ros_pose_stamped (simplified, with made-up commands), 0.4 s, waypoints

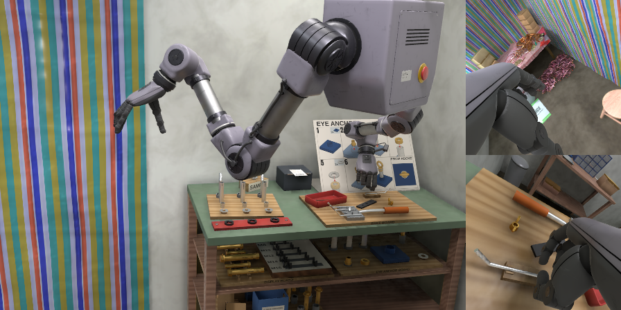R 270 -549 44, 1 1 -100, -60 80 0, 1, tips 15 35 108, 22 58 110, 5 44 74, -11 40 66, -27 37 60. L 507 353 383, 5 0 -100, -68 -73 -4, 96, tips 15 12 123, 26 -105 124, 5 -106 125, -16 -106 122, -40 -102 103. Base. Camera -596 1169 704, 65 -70 -28, -73 -69 3
right_pose: {position: {x: 0.2696, y: -0.5492, z: 0.0443}, orientation: {x: -0.319, y: 0.948, z: 0.002, w: 0.003}}
right_gripper: {position: 0.0008}
right_thumb: {thumb_x: 0.0154, thumb_y: 0.0350, thumb_z: 0.1084}
right_index: {index_x: 0.0218, index_y: 0.0580, index_z: 0.1099}
right_middle: {middle_x: 0.0050, middle_y: 0.0436, middle_z: 0.0738}
right_ring: {ring_x: -0.0113, ring_y: 0.0399, ring_z: 0.0658}
right_little: {little_x: -0.0270, little_y: 0.0374, little_z: 0.0595}
left_pose: {position: {x: 0.5065, y: 0.3533, z: 0.3826}, orientation: {x: -0.931, y: 0.364, z: -0.023, w: 0.011}}
left_gripper: {position: 0.0960}
left_thumb: {thumb_x: 0.0150, thumb_y: 0.0120, thumb_z: 0.1231}
left_index: {index_x: 0.0259, index_y: -0.1054, index_z: 0.1244}
left_middle: {middle_x: 0.0050, middle_y: -0.1062, middle_z: 0.1253}
left_ring: {ring_x: -0.0161, ring_y: -0.1063, ring_z: 0.1217}
left_little: {little_x: -0.0397, little_y: -0.1020, little_z: 0.1032}
base: {forward: 0.0000, left: 0.0000, turn_left: 0.000}

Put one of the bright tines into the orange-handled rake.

right_pose: {position: {x: 0.2719, y: -0.5504, z: 0.0362}, orientation: {x: -0.320, y: 0.947, z: -0.001, w: 0.001}}
right_gripper: {position: 0.0014}
right_thumb: {thumb_x: 0.0159, thumb_y: 0.0349, thumb_z: 0.1083}
right_index: {index_x: 0.0221, index_y: 0.0579, index_z: 0.1100}
right_middle: {middle_x: 0.0050, middle_y: 0.0437, middle_z: 0.0734}
right_ring: {ring_x: -0.0114, ring_y: 0.0404, ring_z: 0.0656}
right_little: {little_x: -0.0273, little_y: 0.0374, little_z: 0.0590}
left_pose: {position: {x: 0.5067, y: 0.3532, z: 0.3829}, orientation: {x: -0.931, y: 0.365, z: -0.024, w: 0.010}}
base: {forward: -0.0001, left: -0.0001, turn_left: 0.000}
